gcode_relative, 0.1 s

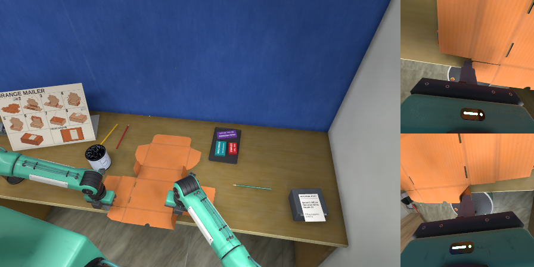R 469 -120 67, -4 26 -96, 16 -95 -27, 0. L 418 188 12, 0 1 -100, 15 -99 -1, 0. Base. Camera 57 -398 1094, 61 23 -76, 32 -95 -4

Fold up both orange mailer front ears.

T1 G91 G1 X-1.5 Y10.8 Z-7.8 A-0.9 B0.0 C0.0 S0.5
